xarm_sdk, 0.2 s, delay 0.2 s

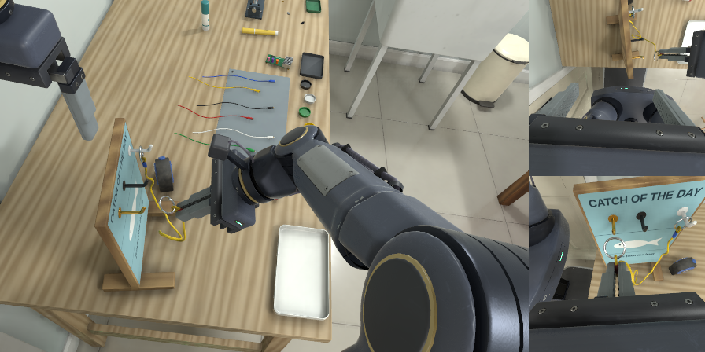R 394 -27 1050, -16 73 -66, 98 21 0, 4. L 360 115 1269, 0 0 -100, 0 -100 0, 110. Camera 124 -135 1589, 56 -1 -83, 15 -98 11
right.set_servo_cartesian([393.9, -26.9, 1050.0, 179.9, -48.7, 102.2])
right.set_gripper_position(34)
left.set_servo_cartesian([359.8, 115.0, 1269.2, 180.0, 0.1, 0.0])
left.set_gripper_position(850)

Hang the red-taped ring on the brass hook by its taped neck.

right.set_servo_cartesian([394.0, -25.4, 1053.4, 180.1, -50.2, 102.6])
right.set_gripper_position(1)
left.set_servo_cartesian([359.5, 115.0, 1269.3, 180.0, 0.1, 0.0])
